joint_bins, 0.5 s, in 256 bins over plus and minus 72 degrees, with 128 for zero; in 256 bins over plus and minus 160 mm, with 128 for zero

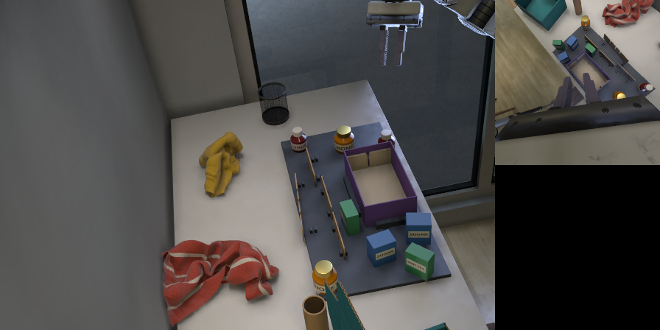R joints 89 91 -47 99 -60 98 -20, 628 -229 347, 43 46 -78, 68 -73 -5, 22. Torso joints 563. Base. Camera 1277 730 1094, -21 -73 -65, -90 41 -16

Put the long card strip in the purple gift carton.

98 134 114 90 117 131 100 52 128 128 128 128
